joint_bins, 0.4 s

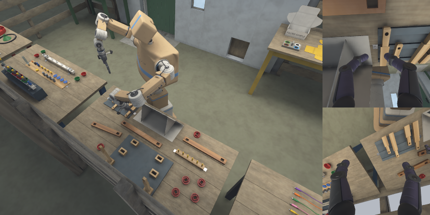R joints 126 24 -103 106 -83 32 80, 361 -195 1190, 0 0 -100, 0 100 0, 126, tips 0 -74 146, 0 74 147. L joints 85 22 -105 87 -70 16 -88, 336 152 950, -29 -19 -94, 45 -89 4, 38, tips 0 27 146, 0 -27 147. Torso joints 620. Base. Camera 508 1140 2200, -27 -55 -79, -88 48 -4

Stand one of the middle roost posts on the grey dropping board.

128 128 128 128 128 128 128 255 128 128 128 128 128 128 115 94 124 87 126 157 121 77 128 128 128 128 128 128 128 128 128 128
